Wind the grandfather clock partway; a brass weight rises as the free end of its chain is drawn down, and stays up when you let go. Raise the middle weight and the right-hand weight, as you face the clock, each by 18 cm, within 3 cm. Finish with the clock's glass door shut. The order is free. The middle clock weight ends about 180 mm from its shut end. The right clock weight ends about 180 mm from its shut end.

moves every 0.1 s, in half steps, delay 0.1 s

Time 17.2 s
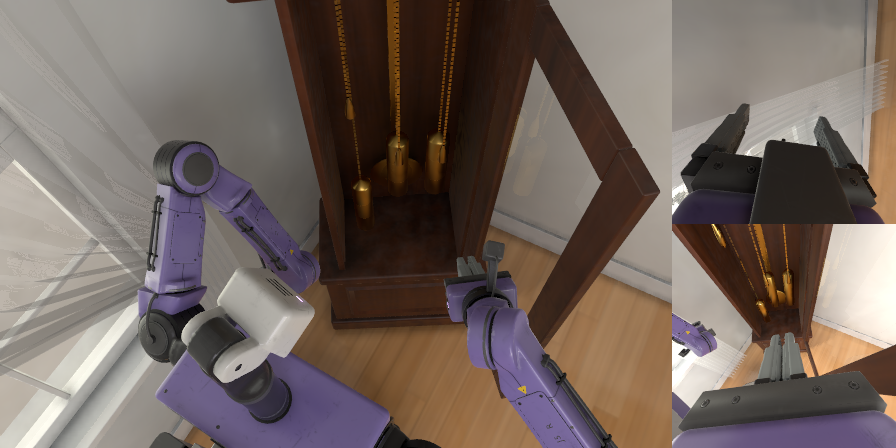C559 R533706348494563577599497510000e570715243 L417791408440558556521578442094e412687396

R603470400500480503500
R612476406500480503500
R619484416500478503500
R627494433501476504500
R630506452504474504500
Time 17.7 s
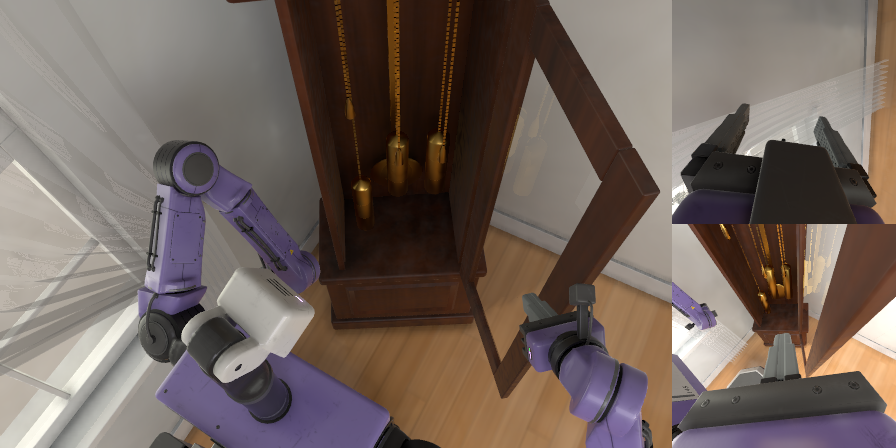C559 R555701330482562576597499524000e567731234 L417791408440558556521578442094e412687396

R631522484505470506500
R626538514507468504500
R605550547508468506500
R580556568510470505500
R549554572511472506500
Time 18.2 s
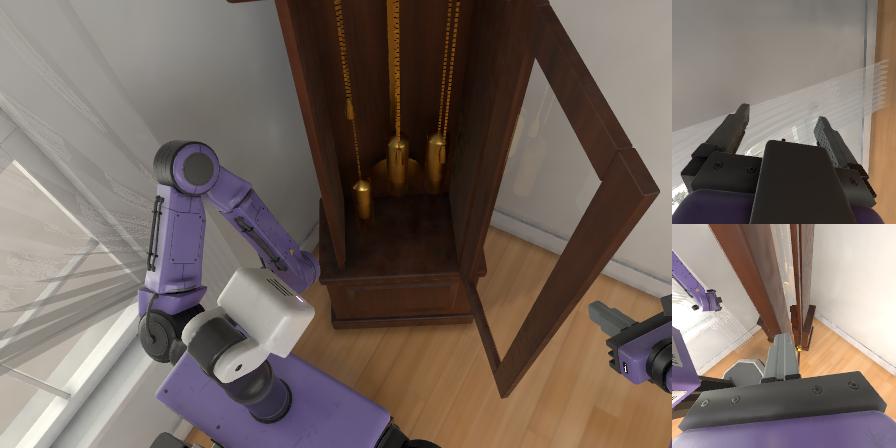C559 R577708333463558573589501545000e568729236 L417791408440558556521578442094e412687396

R526544566511474503500
R508530547511478503500
R498518530508484503500
hold
hold
